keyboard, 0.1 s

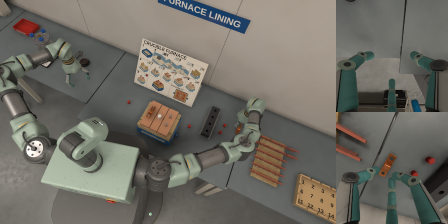R 489 1118 491, 0 100 0, -89 0 45, 22, tips 0 -39 147, 8 4 147, -7 4 147. L -464 1011 714, 0 100 0, 99 0 10, 90, tips 0 54 147, 46 -27 147, -46 -27 147. Base. Camera 1953, 5 89 45, 100 -6 0

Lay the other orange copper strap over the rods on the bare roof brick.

R> f4 x1
